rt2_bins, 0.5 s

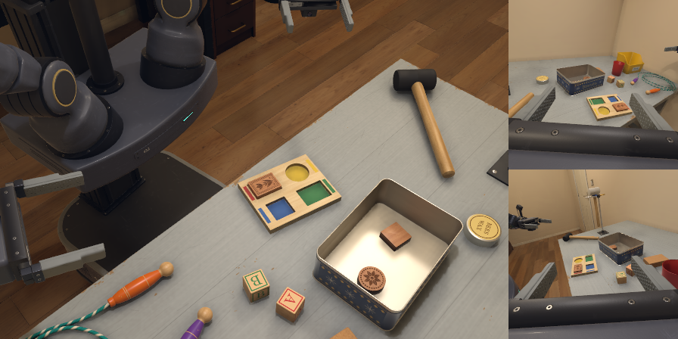R 415 -371 242, 47 87 -14, 87 -49 -8, 110. L 414 224 216, 68 -72 -13, -72 -69 5, 110. Camera 814 -539 762, -39 53 -76, 81 59 0

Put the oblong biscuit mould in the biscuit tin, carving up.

0 128 128 128 128 128 128 0 131 101 119 132 142 116 83
